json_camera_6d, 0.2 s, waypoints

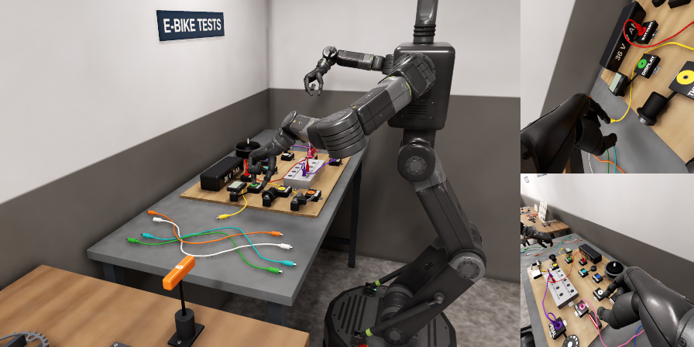R 252 -370 1839, 11 96 -24, -99 7 -14, 10, tips 15 29 124, 15 65 126, 7 43 74, -10 40 66, -21 39 59. L -3 27 1307, -18 98 3, 83 17 -53, 10, tips 15 -29 124, 15 -65 126, 6 -44 74, -9 -40 66, -21 -39 59. Base. Camera 1421, -2 -94 -35
{"right": {"position": [0.252, -0.370, 1.839], "rotation": [0.115, -0.253, -0.960, -0.988, 0.073, -0.138], "gripper": 0.010, "thumb": [0.015, 0.029, 0.124], "index": [0.015, 0.065, 0.126], "middle": [0.007, 0.043, 0.074], "ring": [-0.010, 0.040, 0.066], "little": [-0.021, 0.039, 0.059]}, "left": {"position": [-0.003, 0.027, 1.307], "rotation": [0.526, 0.070, 0.848, 0.831, 0.167, -0.530], "gripper": 0.010, "thumb": [0.015, -0.029, 0.124], "index": [0.015, -0.065, 0.126], "middle": [0.006, -0.044, 0.074], "ring": [-0.009, -0.040, 0.066], "little": [-0.021, -0.039, 0.059]}, "base": [0.000, 0.000, 0.000]}

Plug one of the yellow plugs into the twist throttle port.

{"right": {"position": [0.252, -0.370, 1.840], "rotation": [0.115, -0.253, -0.961, -0.988, 0.073, -0.138], "gripper": 0.010, "thumb": [0.015, 0.030, 0.124], "index": [0.015, 0.065, 0.126], "middle": [0.007, 0.043, 0.073], "ring": [-0.010, 0.040, 0.066], "little": [-0.021, 0.039, 0.059]}, "left": {"position": [-0.056, 0.062, 1.304], "rotation": [0.693, 0.194, 0.695, 0.650, 0.250, -0.718], "gripper": 0.010, "thumb": [0.015, -0.029, 0.124], "index": [0.015, -0.065, 0.126], "middle": [0.006, -0.044, 0.073], "ring": [-0.009, -0.040, 0.065], "little": [-0.021, -0.039, 0.059]}, "base": [0.000, 0.000, 0.000]}
